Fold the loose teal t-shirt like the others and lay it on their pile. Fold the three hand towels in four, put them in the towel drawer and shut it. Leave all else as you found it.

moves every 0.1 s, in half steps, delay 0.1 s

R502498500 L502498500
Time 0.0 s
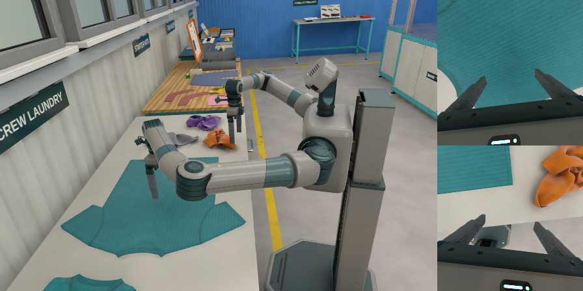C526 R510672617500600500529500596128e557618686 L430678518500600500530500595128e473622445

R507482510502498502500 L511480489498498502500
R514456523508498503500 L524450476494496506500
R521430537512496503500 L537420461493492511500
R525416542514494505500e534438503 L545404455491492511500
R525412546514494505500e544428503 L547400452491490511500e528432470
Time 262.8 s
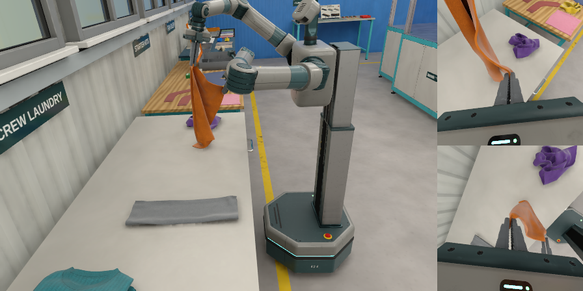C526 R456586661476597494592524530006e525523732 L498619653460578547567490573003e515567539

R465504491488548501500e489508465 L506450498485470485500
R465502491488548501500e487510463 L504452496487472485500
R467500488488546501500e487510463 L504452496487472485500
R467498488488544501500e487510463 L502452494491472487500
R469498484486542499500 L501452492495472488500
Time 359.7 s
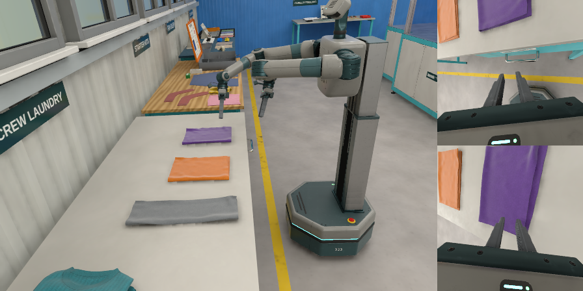C526 R493683714489586451498549587029e564607799 L557684712471585455489543589030e553597666

B481506500
hold
hold
hold
hold
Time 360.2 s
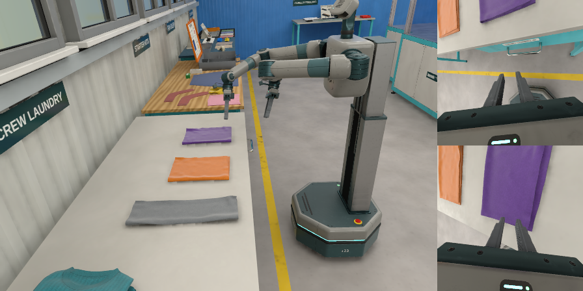C526 R497685713490586451498550587029e569607797 L560685711471585455489543589030e557597664

hold
hold
hold
hold
hold
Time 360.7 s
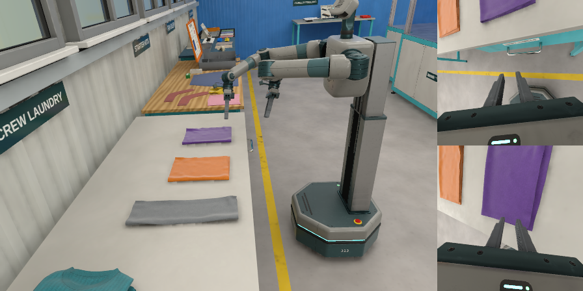C526 R497684713489586451498549587029e569606798 L561684710471585455489543589030e558597664

hold
hold
R504488502504496504500 L502488474502510496500
R505478508506492506500 L500480450501520490500
R505472510509488509500 L499472428503528488500
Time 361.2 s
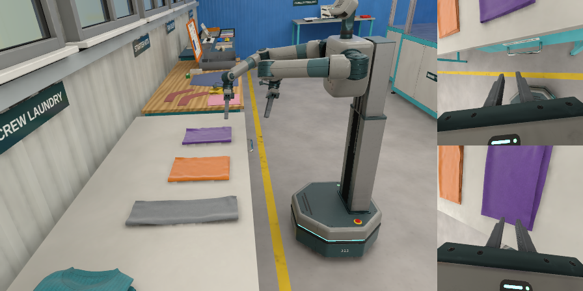C526 R497683713489587452496548587029e569605798 L561683708471585457493543590030e556596661

R507470510511486509500 L500472422503532486500
R509470509511484509500 L500470420503532484500
R511470509513484509500 L500470422503532484500
R515472509513484511500 L500470422503534482500
R517472507513484511500 L498470422503534484500e488464393
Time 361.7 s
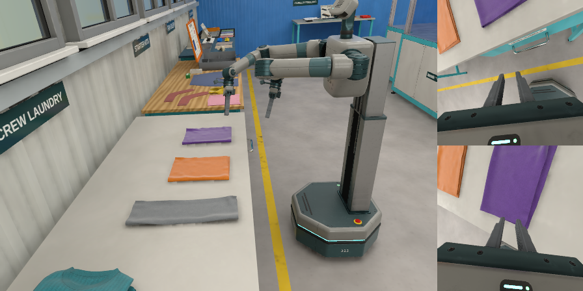C526 R499677715488590457483541590029e569600800 L560677692471589466519540590030e551589641

R519474507511484511500 L500470420503536482500e494462390
R521478507513484511500e500476504 L500470420503536482500
R522480504513482511500 L500470422503538482500
R522480502513482511500 L498468424505538482500
R526484502513482511500 L500472424505540482500
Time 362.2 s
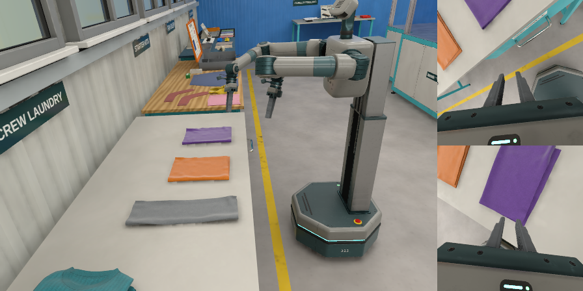C526 R502673717485592463470531590029e570595802 L559672677475594475546534582030e550582618

R526486502513482511500 L501472426505540480500
R528490500515480513500 L501474428503540480500
R530492500517478515500 L501474432503540482503
R536496497521474516500 L501476434505538486500
R544500495523470518500 L501476436505534490503
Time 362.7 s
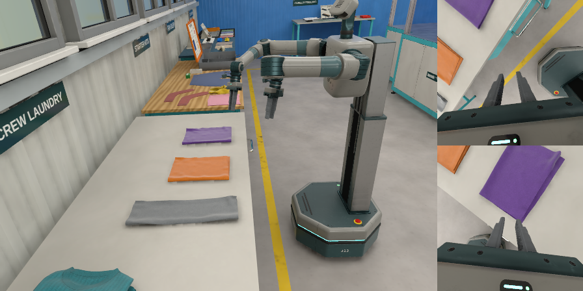C526 R508671717481594471455518587029e571591803 L559667663482597484571524566033e555577594

R553504490526466520500 L502476440505532492500
R561506487528464522500e493476488 L504478442505530492503
R569510485528464522500e491478485 L504478446505530492500
R577512484528464522500e488480479 L504478446505530492503
R581516480528464522500 L506480447505530492500
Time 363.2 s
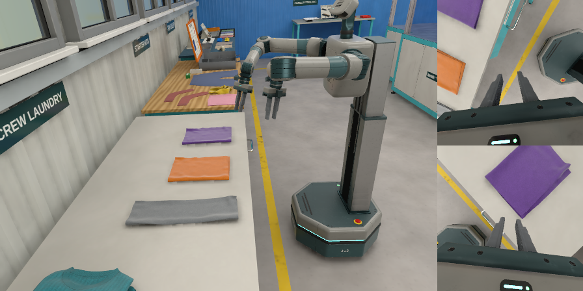C526 R520673715472595483434494575029e570587801 L559662651485599492585517550042e564575575

R581520480528464522500 L506482449505530492500
R579522480528466522500 L507482453505528492500
R575522480528466520500 L505482456505528492505
R569526479528466520500 L505484458506528494500
R561528479526466520500 L505484460506528494500
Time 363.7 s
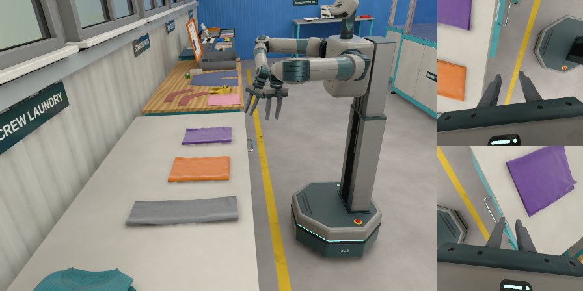C526 R535678711461592494421470553029e566587794 L560659641490599498594510532047e574575560

R551530482526468520500 L505486462506528494500
R543530483524468520500e474516442 L503486464506526494503
R531532486521472518500 L501488466506524494500
R523538488519476517500 L502488468506522494500
R517552489519480515500 L502490470504518496500
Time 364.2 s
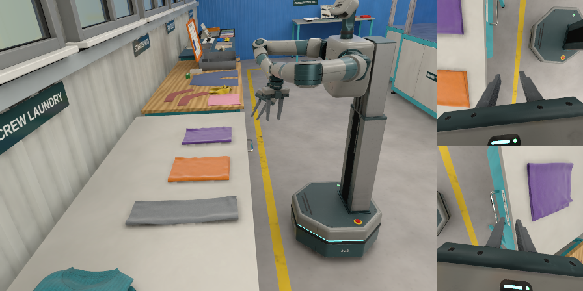C526 R543685707450586499417452530029e561591783 L560657634495600504599505514050e583576549

R513566489517482515500 L502490472504516496500e530500472
R511580489515484515500 L500490472504514498500e530500474
R509590491513484513500 L500490474504514498500e528500476
R509598491513486513500 L500492476502514498500
R507602491513486513500e512612475 L502492478502512498500
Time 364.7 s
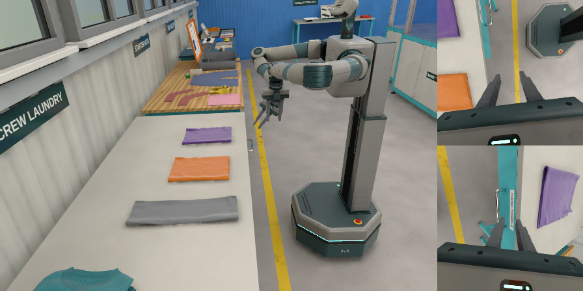C526 R544701705442581502420442514029e558605773 L560655628498600507600502504050e589576544

R505606492513486513500e527636492 L502494478502512496500
R506604494513486513500e534632497 L503494480504512496500
R506576498e526590496 L501494486
hold
L502498498500502500500
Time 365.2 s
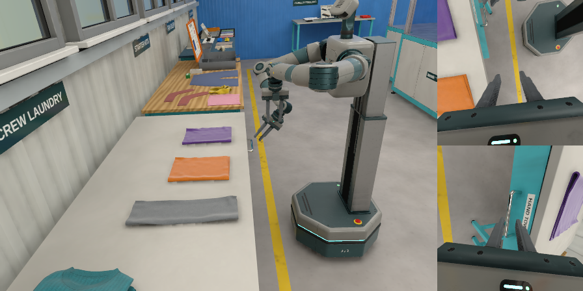C526 R545719703436577503423436503029e563626770 L560654624500600509600500497050e593577540

L502498502
R500500502
hold
hold
hold
R500498504 L504498504
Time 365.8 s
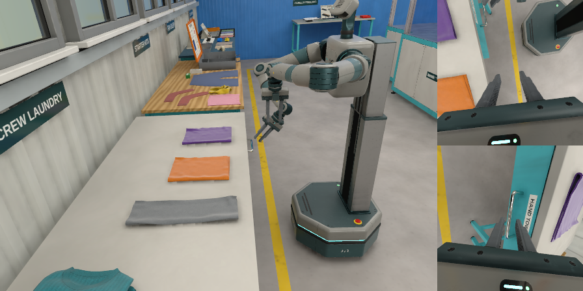C526 R545719703436577503424436503029e563626771 L560654624500600509600500496050e593577540

L504496506
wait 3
R502498502
hold
R500502502
R492510503e507512510
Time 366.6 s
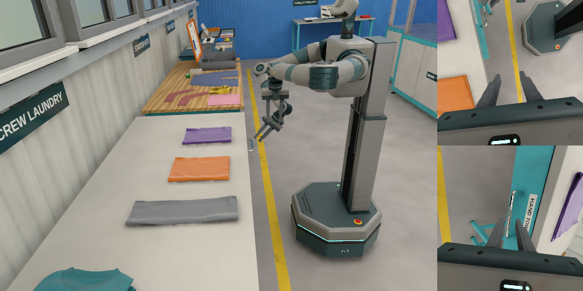C526 R545719704436577503424436503029e563626771 L560654624500600509600500496050e592576541

R484520503e513526515
R474530502e517534519
R468538502
R464540503
R466538503
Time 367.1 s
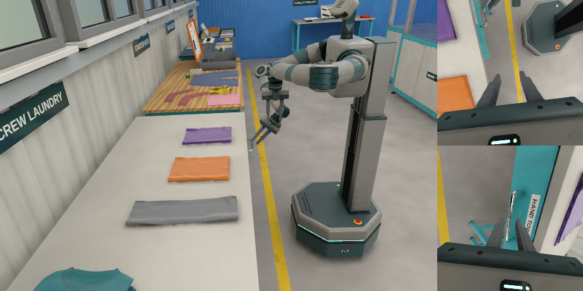C526 R540725704436577503423436503029e566631773 L560654624500600509600500496050e592576541

R472534502
R478524502
R488514503
hold
hold
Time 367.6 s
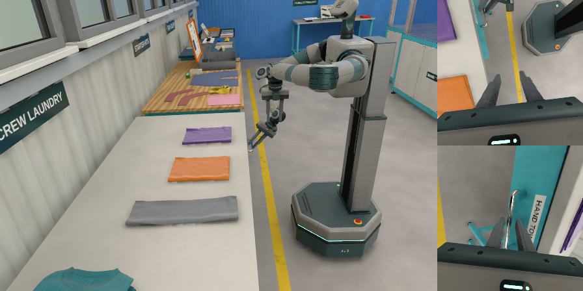C526 R535730704436577503424436503029e567633773 L560654624500600509600500496050e593576541

hold
R502498502500500500471
hold
hold
L502498502
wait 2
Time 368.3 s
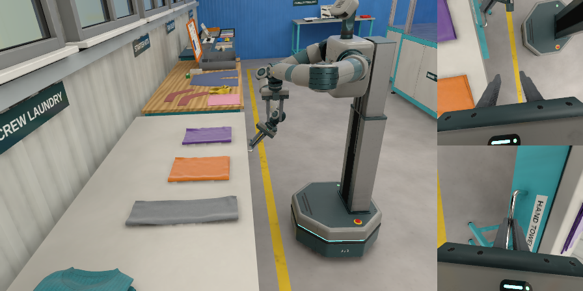C526 R536731704436577503423436502012e567633773 L560654624500600509600500496050e593576541

R504496502
R516496501
R528496500
R542496499498500500500
R550496500
R554496500
R558496500
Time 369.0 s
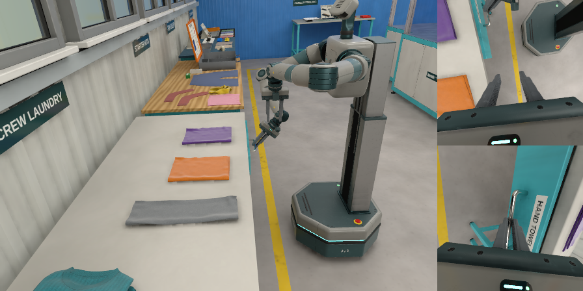C526 R542731704436577503423436502012e568636773 L560654624501600509600500496050e593576540

R562496499
R568496499
R572496499
R576496498498502500500
R576496498
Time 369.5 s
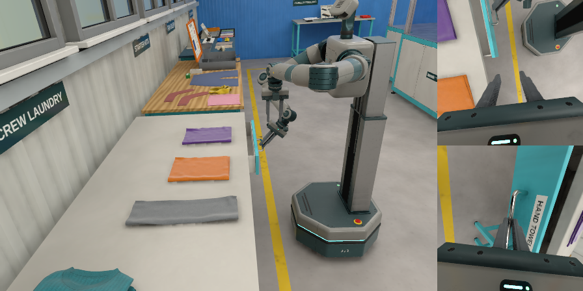C526 R555731703436576502424436502012e571642772 L560654624501600509600500496050e593576541

R576496498
R574496499
R570496499
R566494497
R560494498
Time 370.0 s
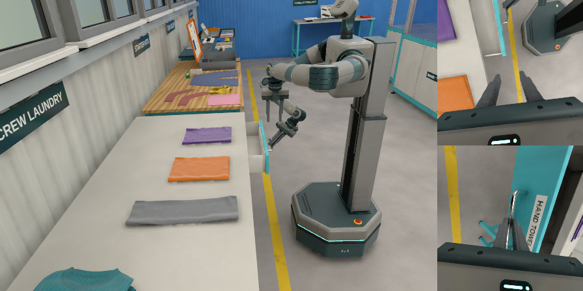C526 R569731703435576503424435502012e575650771 L560654624501600509600500496050e593576541

R556494498
R550494498 L502498502
R546494499
R538494499
hold
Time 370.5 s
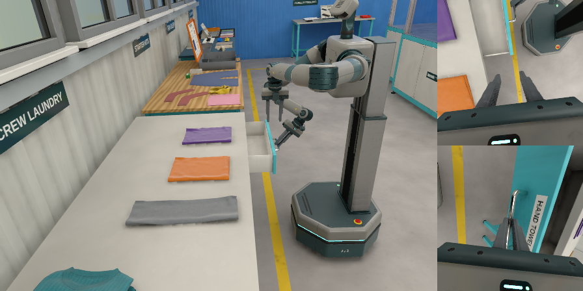C526 R578731702436577503424436502012e579655769 L560654624501600509600500496050e592577541

hold
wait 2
R506494500
R512494499
R516494499
R520494499496502498500
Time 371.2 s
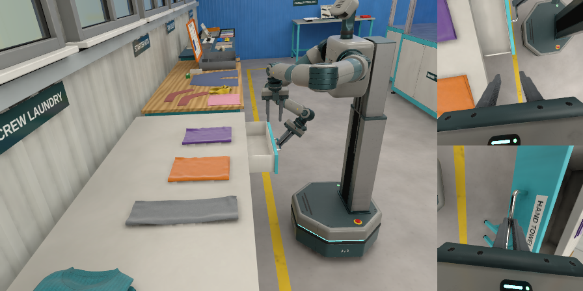C526 R580731702436577503423436502012e579656768 L560654624501600509600500496050e592577541

R520494499
R520494499
R520494499496500498500
R520494499
R522494498498502496500e500500498
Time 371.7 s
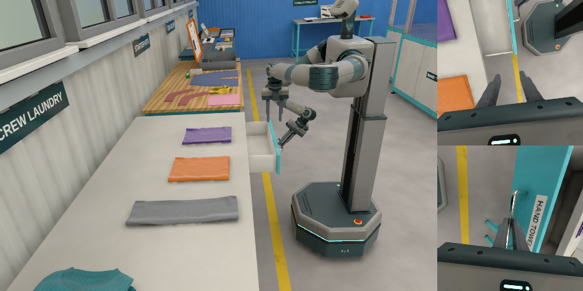C526 R583731702437577503423437503012e580658768 L560654624501600509600500496050e592577541

R522494498
R520494499
R520494499496500498500
R520494499
R520494499496500498500
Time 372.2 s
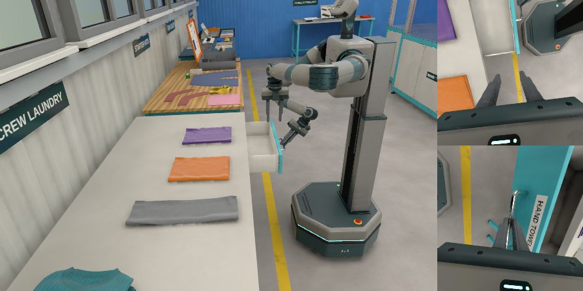C526 R586731702438578503422438503012e581658767 L560654624500600509600500496050e592576541

R520494499
R520494499498502498500
R522496498498502496500
R522496498
R520496499
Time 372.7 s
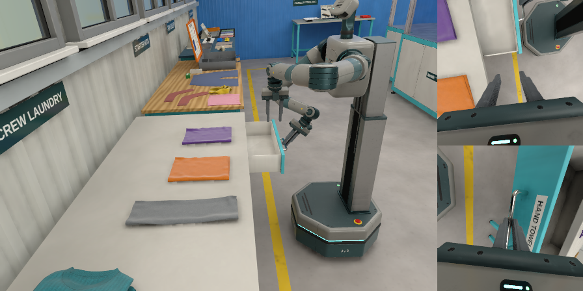C526 R590731702439580503421439503012e582660767 L560654624501600509600500496050e592576541

R520496499
R520496499496502498500
R520496499496502496500
R520496499
R522496498
